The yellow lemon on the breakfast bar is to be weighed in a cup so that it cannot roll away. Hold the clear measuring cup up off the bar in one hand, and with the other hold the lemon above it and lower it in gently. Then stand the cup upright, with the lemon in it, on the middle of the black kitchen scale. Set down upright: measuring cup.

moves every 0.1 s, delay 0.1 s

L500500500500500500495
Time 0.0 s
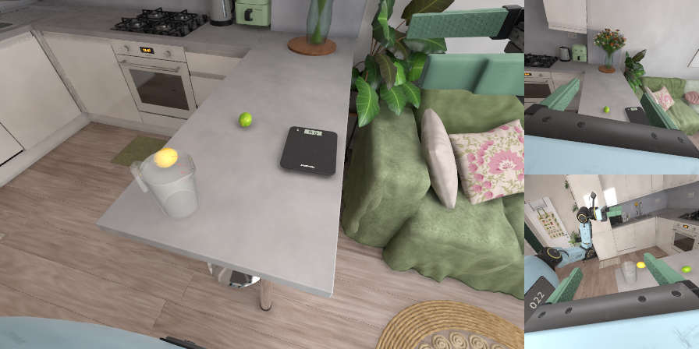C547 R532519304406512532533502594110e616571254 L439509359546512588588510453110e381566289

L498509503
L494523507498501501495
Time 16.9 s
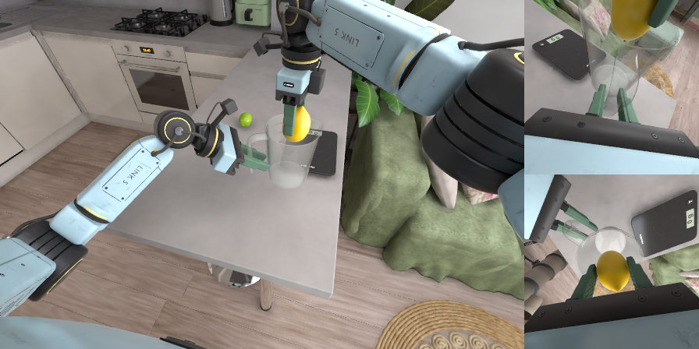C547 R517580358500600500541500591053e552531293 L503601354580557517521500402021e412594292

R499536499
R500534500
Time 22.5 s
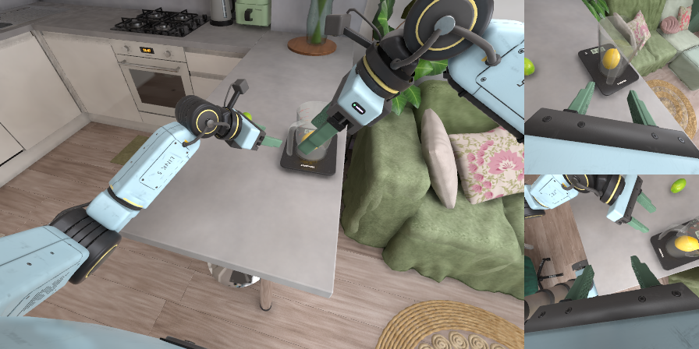C547 R520565333452585521540500591067e601548279 L507597375568557546556500417059e423594298

hold
hold
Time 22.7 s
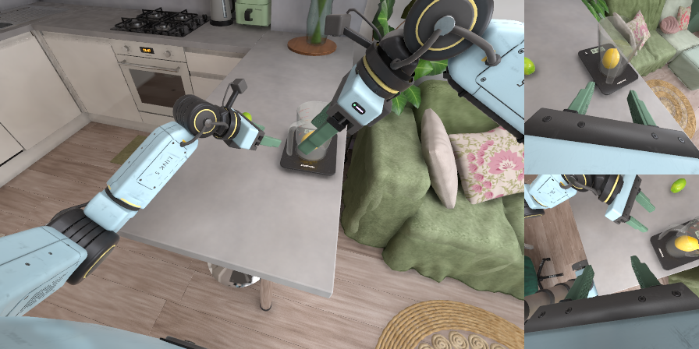C547 R520565333452585521540500591067e601548279 L507597375568557546556500417059e423594298

hold
hold
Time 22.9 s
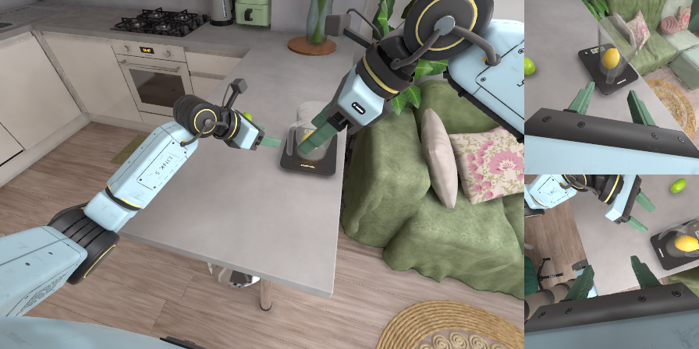C547 R520565333452585521540500591067e601548279 L507597375568557546556500417059e423594298

hold
hold
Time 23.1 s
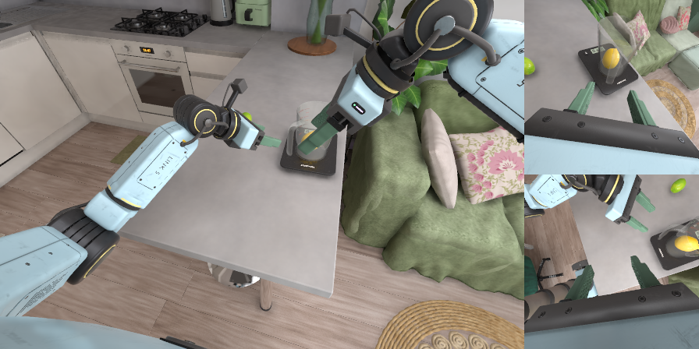C547 R520565333452585521540500591067e601548279 L507597375568557546556500417059e423594298

hold
hold
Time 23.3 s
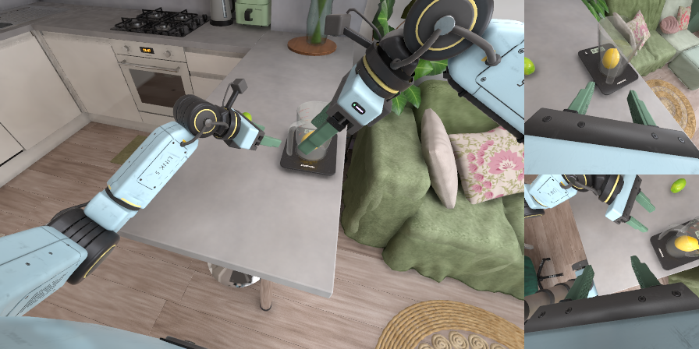C547 R520565333452585521540500591067e601548279 L507597375568557546556500417059e423594298

done
